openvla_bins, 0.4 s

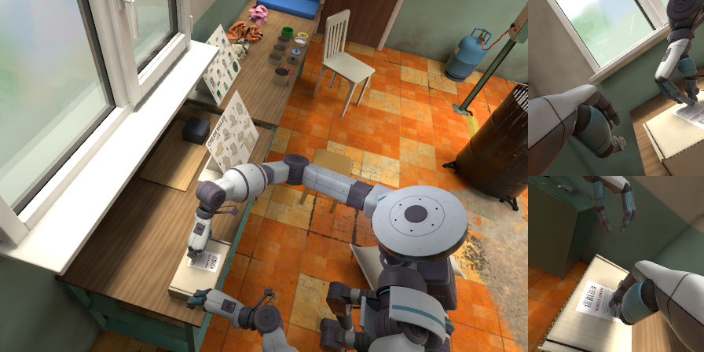R -245 292 1308, -14 62 77, -38 69 -62, 0, tips 20 52 152, 30 63 154, 5 63 154. L -207 424 1113, -66 35 67, 71 59 38, 25, tips 21 -36 153, 30 -81 154, 6 -80 155. Base. Camera 1328, 13 -63 -77

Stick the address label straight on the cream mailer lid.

128 131 138 128 128 128 1 127 123 130 129 131 130 129 130 129 128 128 128 128 128 128 54 128 128 128 128 128 128 128 128 128 128 128 128
